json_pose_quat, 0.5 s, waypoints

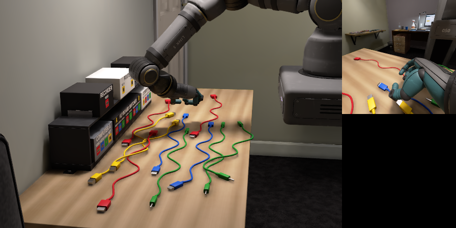R 433 -147 815, 10 -71 -69, -99 -13 -1, 15, tips 14 20 91, 14 59 91, 5 37 62. Base. Camera 239 1168 1165, 17 -95 -28, -98 -18 -1
{"arm": {"position": [0.433, -0.147, 0.815], "rotation": [0.255, 0.691, -0.608, 0.296], "gripper": 0.015, "thumb": [0.014, 0.020, 0.091], "index": [0.014, 0.059, 0.091], "middle": [0.005, 0.037, 0.062]}, "base": [0.000, 0.000, 0.000]}

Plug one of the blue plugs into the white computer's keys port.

{"arm": {"position": [0.442, -0.191, 0.768], "rotation": [0.245, 0.663, -0.636, 0.308]}}
